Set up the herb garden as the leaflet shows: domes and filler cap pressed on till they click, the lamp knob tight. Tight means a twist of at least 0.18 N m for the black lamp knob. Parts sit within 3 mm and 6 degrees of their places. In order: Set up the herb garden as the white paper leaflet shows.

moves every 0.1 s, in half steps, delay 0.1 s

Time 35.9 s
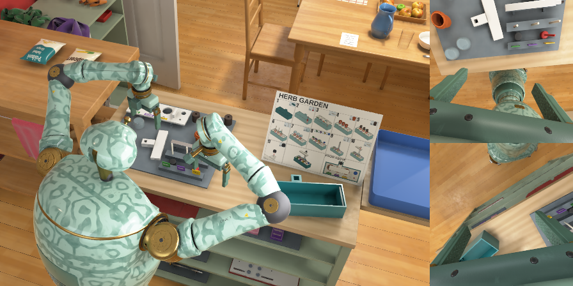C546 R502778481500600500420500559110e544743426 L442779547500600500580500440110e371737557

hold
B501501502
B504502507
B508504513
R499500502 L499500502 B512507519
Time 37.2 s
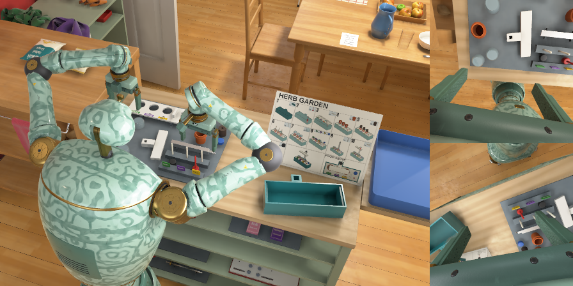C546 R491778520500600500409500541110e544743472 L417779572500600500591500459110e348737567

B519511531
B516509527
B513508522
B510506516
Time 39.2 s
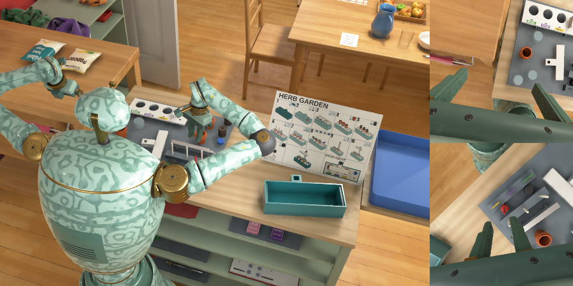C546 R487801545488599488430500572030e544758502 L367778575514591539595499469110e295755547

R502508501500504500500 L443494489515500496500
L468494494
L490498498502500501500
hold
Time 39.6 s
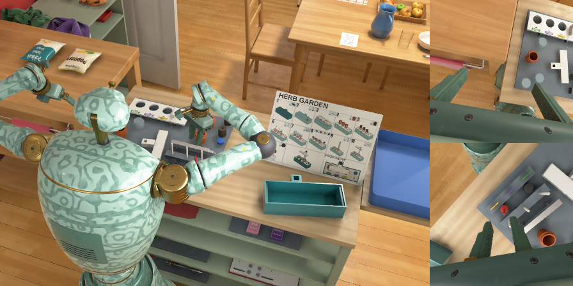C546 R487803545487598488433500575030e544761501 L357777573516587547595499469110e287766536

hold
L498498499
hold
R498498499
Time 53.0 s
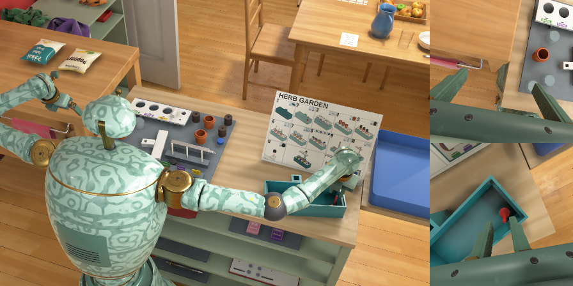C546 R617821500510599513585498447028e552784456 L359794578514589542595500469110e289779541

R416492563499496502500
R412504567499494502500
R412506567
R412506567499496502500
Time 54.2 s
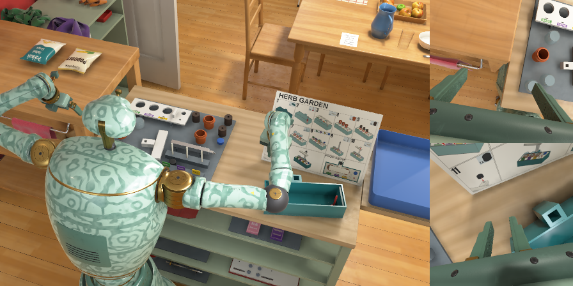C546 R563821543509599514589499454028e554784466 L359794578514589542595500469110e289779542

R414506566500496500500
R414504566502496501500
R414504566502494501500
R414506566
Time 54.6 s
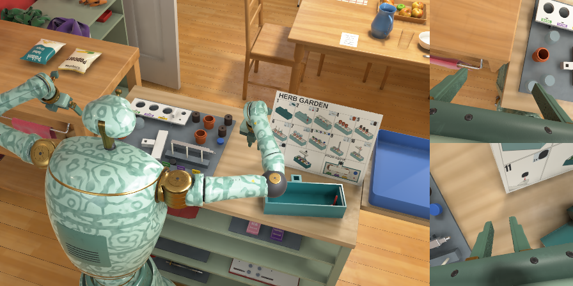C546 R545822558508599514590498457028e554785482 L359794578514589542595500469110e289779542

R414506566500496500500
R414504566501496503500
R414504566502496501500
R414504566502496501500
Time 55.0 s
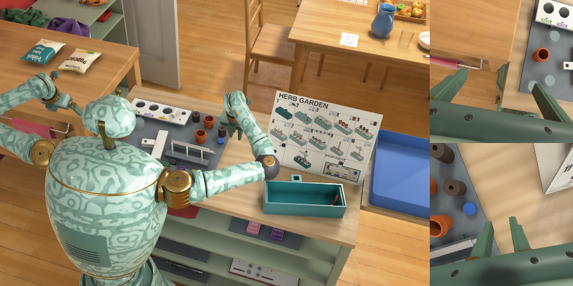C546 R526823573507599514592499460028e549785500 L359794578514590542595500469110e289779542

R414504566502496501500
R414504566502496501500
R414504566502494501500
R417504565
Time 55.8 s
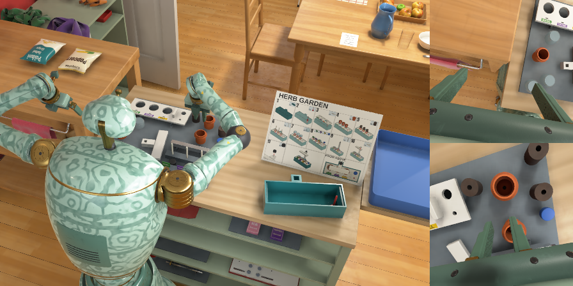C546 R489826602506599515594500465028e524785535 L359794578514589542595500469110e289779542

R416506567502494501500
R416510567
R420514564503496499500
R438522549
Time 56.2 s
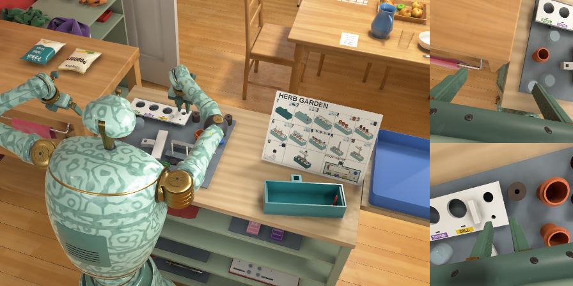C546 R470828617505599515595500468028e503784547 L359794578514589542595500469110e289779542

R462526531
R484520517502498501500 L501498498
R496508509
R498500504
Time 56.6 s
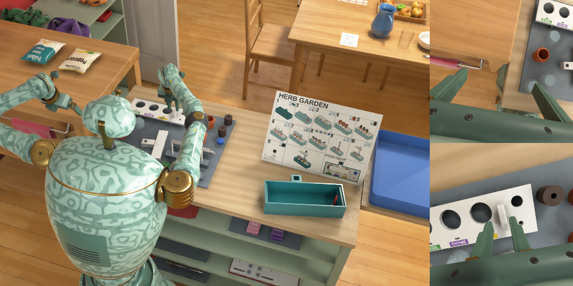C546 R461833625505599515595499470028e488785551 L359794578514590542595500469110e289779541

hold
hold
hold
hold
R508504502503500499500
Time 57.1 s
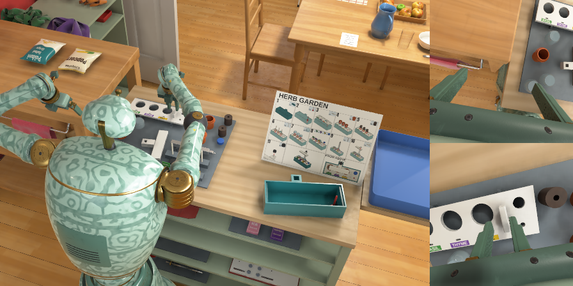C546 R460833625505599516595500470028e487785551 L359794578514589542595500469110e289779541

R513510501
R510520502501502498500
R504526502
R498526499
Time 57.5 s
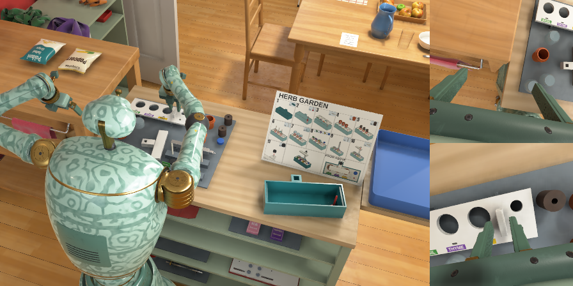C546 R462835626506598517595499470028e488787551 L359794578514589542595500469110e289779541

R499522497
R501514498
hold
R500500500
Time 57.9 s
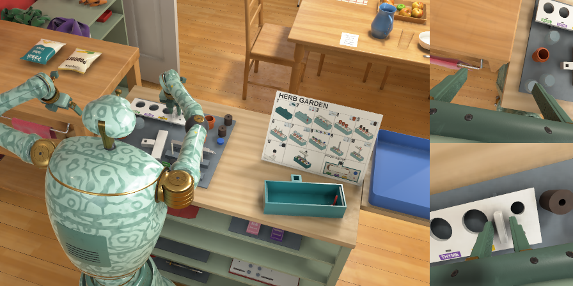C546 R462840626506598517595499469028e488789551 L359794578514589542595500469110e289779541

hold
hold
hold
R499498497500500500472
hold
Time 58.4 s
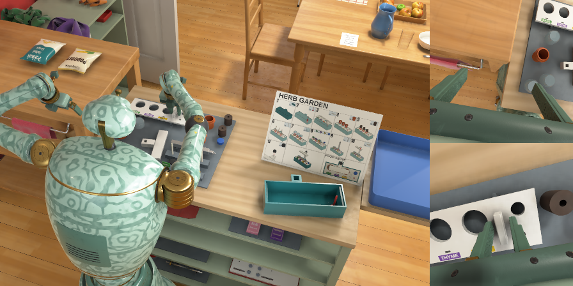C546 R462840626506598517595499470027e488789551 L359794578514589542595500469110e289779541

hold
hold
R500482500
R500450500
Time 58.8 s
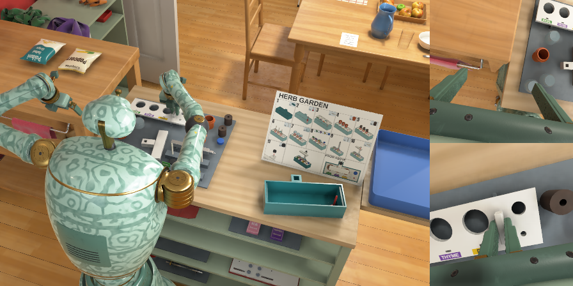C546 R462840626506598517595499470011e489790551 L359794578514590542595500469110e289779541

R513432486500498500500
R539432463e569476483
R567448445500496500500
R581464434499496502500
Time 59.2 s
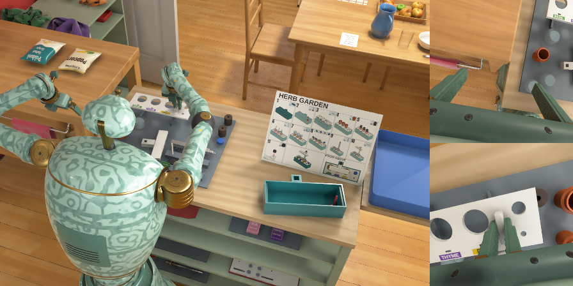C546 R467827621507598517596499471011e495784550 L359794578514589542595500469110e289779541

R584478427499496502500
R584484427
R584486427497496501500
R586484427497496501500
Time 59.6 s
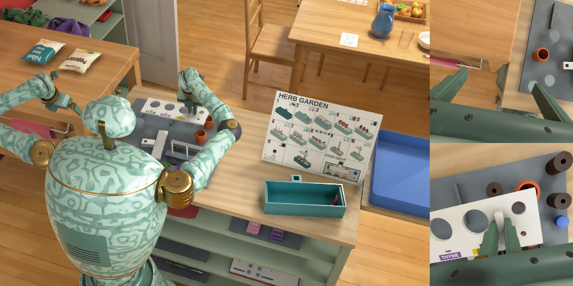C546 R485823606506598518597499474011e519783539 L359794578514589542595500469110e289779541

R586484427498496499500
R586484427500496500500
R584486427499496502500
R584486427497496501500
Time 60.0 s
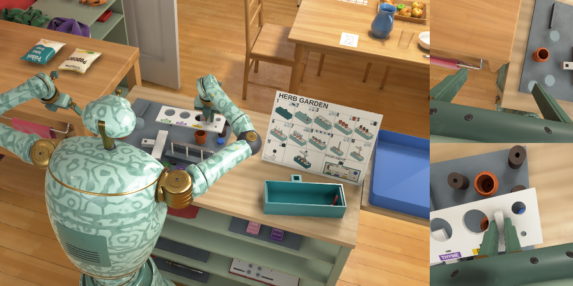C546 R503819591505598518597499477011e536782524 L359794578514589542595500469110e289779541

R584486427498496499500
R584486427500496500500
R584486427
R586486427499496502500
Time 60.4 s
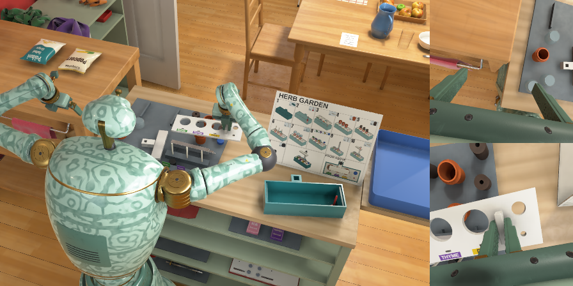C546 R521816575504598518598499481011e547781505 L359794578514589542595500469110e289779541

R586488427
R584494427500496500500
R584496427500496500500
R584498427500496500500
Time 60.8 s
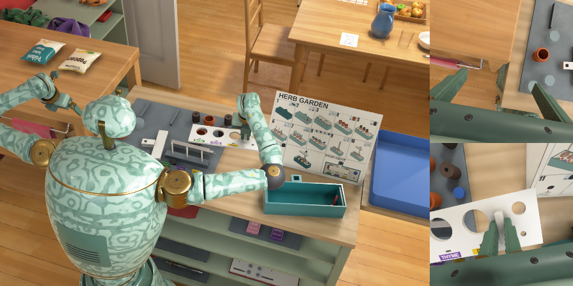C546 R539815560503598518599500484011e553781485 L359794578514589542595500469110e289779541

R584498428
R586498427498496499500
R586498427500496500500
R584500428500496500500
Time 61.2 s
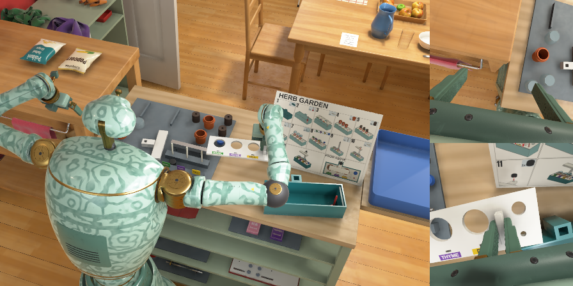C546 R558814544503598518599500488011e554782468 L359794578514589542595500469110e289779541

R584498428500496500500
R584498428500496500500
R586498427
R585498429500498500500
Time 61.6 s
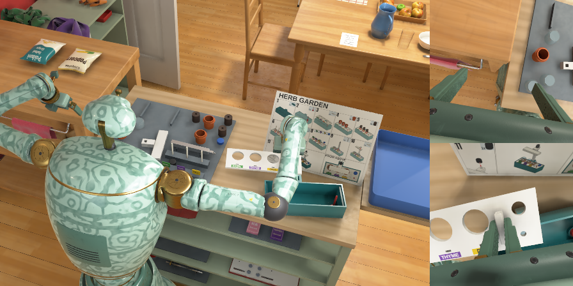C546 R576814529502598518600500491011e552784456 L359794578514589542595500469110e289779541

R585498429500496500500
R584498428500496500500
R584502428499496497500
R583508430501496498500
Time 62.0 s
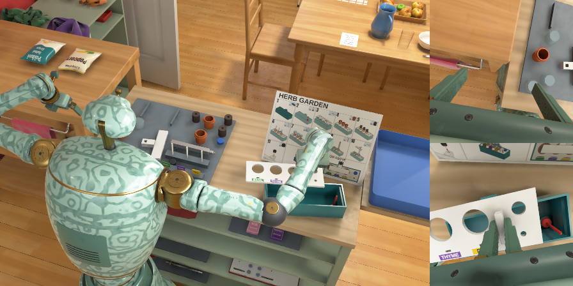C546 R594814513501598518600501494011e551784451 L359794578514589542595500469110e289779541

R568514443
R545522464
R524522480498500499500
R511514490
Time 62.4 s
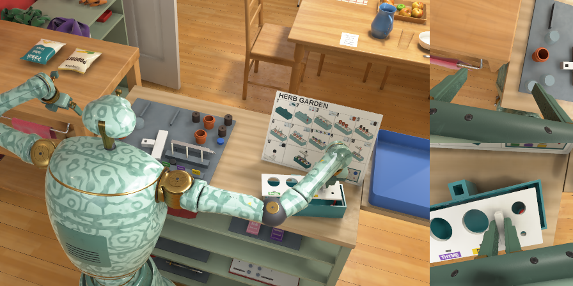C546 R607818502501598518600500496011e551784451 L359794578514589542595500469110e289779541

R507506494
R504502495
hold
R499500497
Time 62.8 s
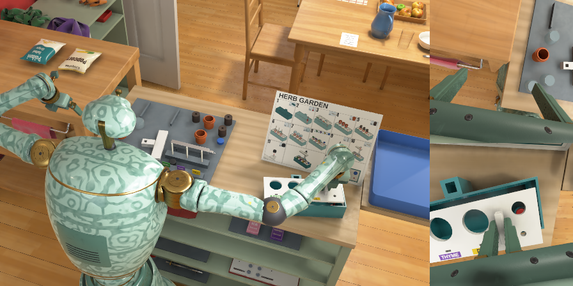C546 R608820501501598518600500496011e551784451 L359794578514589542595500469110e289779541

hold
hold
hold
R513502515497500501500
R523508526
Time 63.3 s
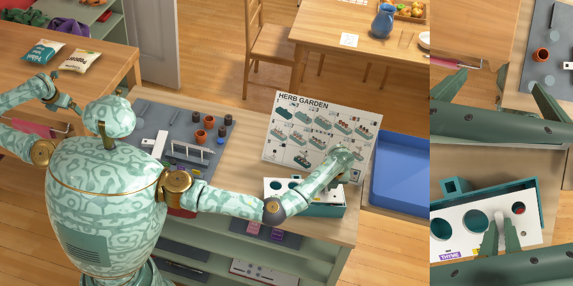C546 R608820501501598518600500496011e551784451 L359794578514589542595500469110e289779541

R519512522498500499500
R508510506
R501510498
R498510499
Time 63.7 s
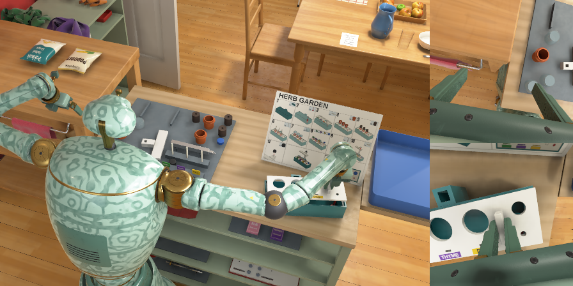C546 R612822505501599516600500496011e552784457 L359794578514590542595500469110e289779541

R498508499
hold
hold
hold
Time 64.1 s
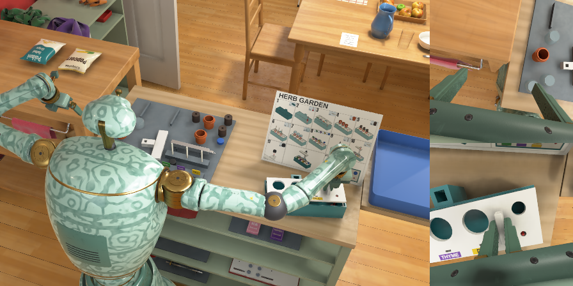C546 R612824505501599516600499496011e552784457 L359794578514589542595500469110e289779541

R500508500505500498500
R502516501510500498500
R501516498509500500500
R498510499
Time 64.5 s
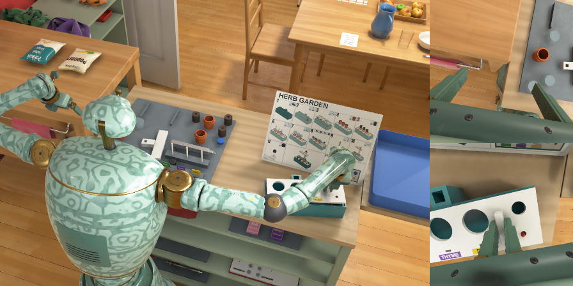C546 R612826505502598520600498496011e552784454 L359794578514589542595500469110e289779541

R496504500
R496502498
R497502497499500502500
R498502495
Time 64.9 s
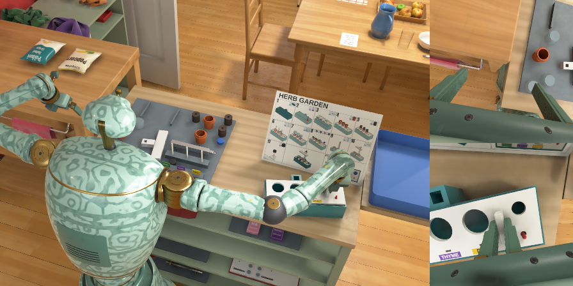C546 R612828505503598521600498496011e551784453 L359794578514589542595500469110e289779541

R499504497495500502500
R500506500490500502500
hold
R500500500497500501500
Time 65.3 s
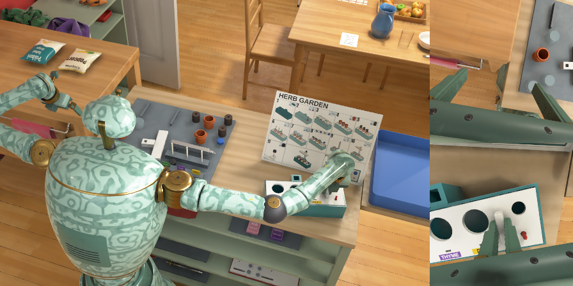C546 R612829504501598517600499496011e552785455 L359794578514589542595500469110e289779541

hold
hold
R498504499
R498508499
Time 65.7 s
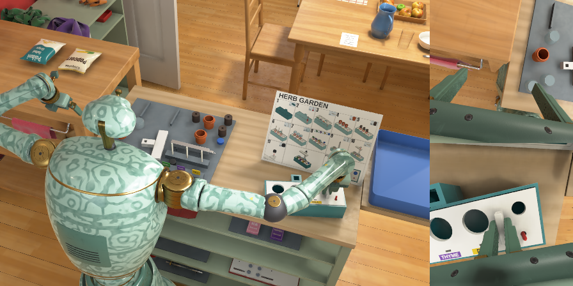C546 R612829504501599516600500496011e552785455 L359794578514589542595500469110e289779541

R498506499
hold
R500500500
R500500500
R500500500500500500540
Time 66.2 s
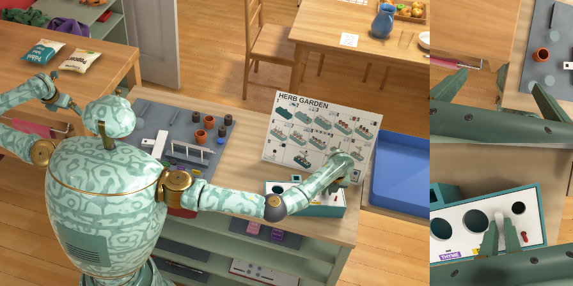C546 R612831505501599516600499496011e552785455 L359794578514589542595500469110e289779541

R500500500500500500540
R500500500500500500539
hold
hold
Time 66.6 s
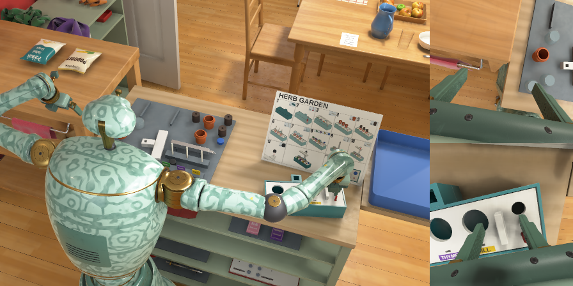C546 R612831505501599516600499496058e552785455 L359794578514589542595500469110e289779541

hold
R498494499
R498466499
R495440502
R468440523500510500500
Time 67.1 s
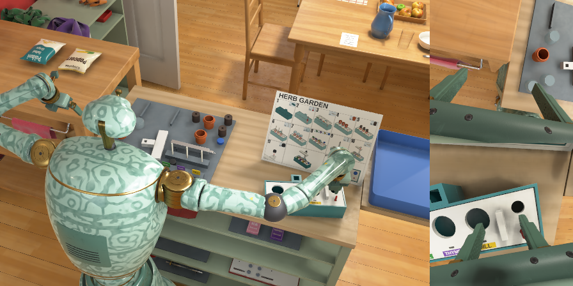C546 R612826505501599516600499496058e552785456 L359794578514589542595500469110e289779541

R438454544497520501500
R419476555495526502500
R412494558497528503500
R410506562497528503500
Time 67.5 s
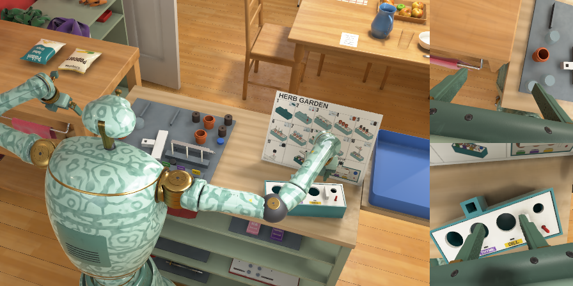C546 R598818514504599514598499481058e552784454 L359794578514589542595500469110e289779541

R407508563497528503500
R407508563497528503500
R407508563497528503500
R407508563496528505500
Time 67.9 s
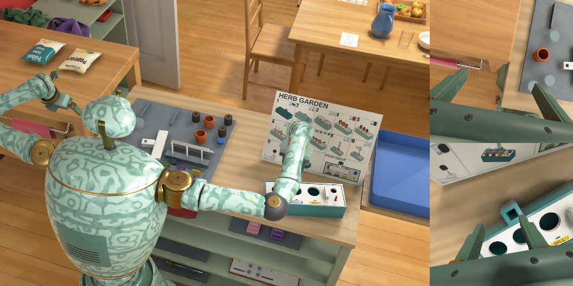C546 R579820528506599511592499461058e552784456 L359794578514590542595500469110e289779541

R409508564496528505500e508496550 Le502500501
R409508564497528503500
R408506561498528504500
R408510561498528504500
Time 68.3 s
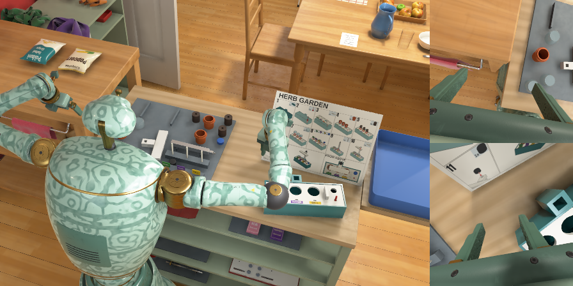C546 R559821542506600507582499442058e554784467 L359794578514590542595500469110e289779542

R410508562497528503500
R410506562497528503500
R407508563498528504500
R407508563498528504500
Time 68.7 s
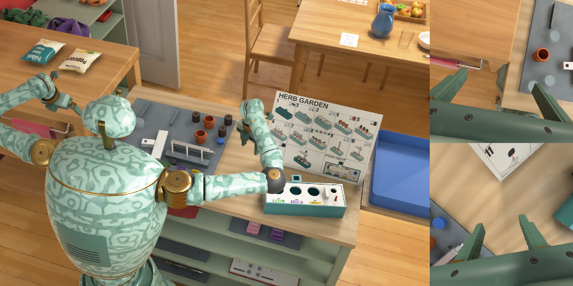C546 R540823556506600504567499426058e553784483 L359794578514589542595500469110e289779542

R410506562497528505500
R410506562498528504500
R410506562498528504500
R410506562500528504500
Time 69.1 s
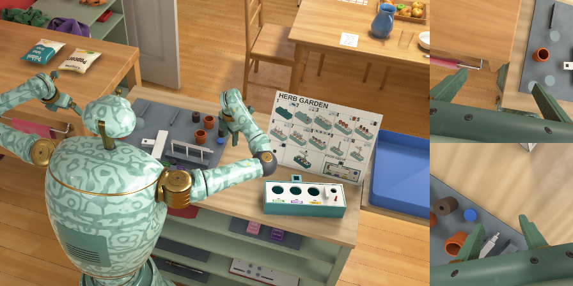C546 R520825570504600501550499413058e548786503 L359794578514589542595500469110e289779542

R410508562500528504500
R410512562500528504500
R415518560501526503500
R435524545501520503500
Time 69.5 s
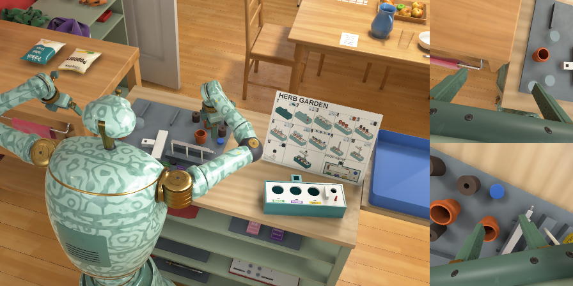C546 R501828584501600500530500405058e537789522 L359794578514589542595500469110e289779542

R458528529501514503500e471510531
R480520515
R493508506502502501500
hold
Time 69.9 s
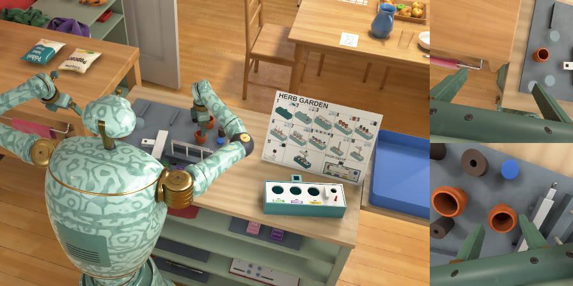C546 R492833590500600500522500402058e530791530 L359794578514589542595500469110e289779542

hold
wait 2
R497504497499500497500
R495510496
R495516496
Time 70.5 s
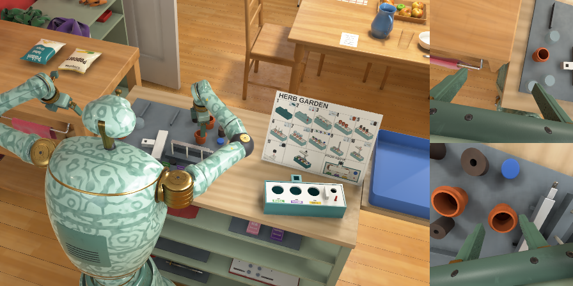C546 R492833590500600500522500402058e530791530 L359794578514589542595500469110e289779541

R499522497
R501518498
hold
R500500500
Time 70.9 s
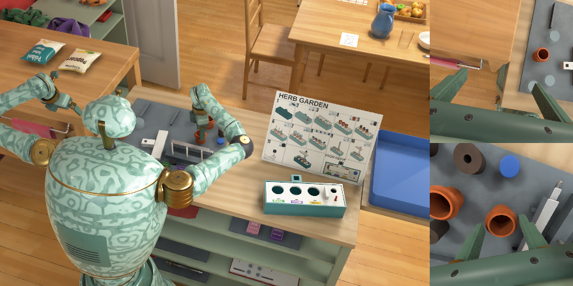C546 R492837589501600500522500402058e530794530 L359794578514590542595500469110e289779541

R500500500
hold
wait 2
R501498498500500500479
hold
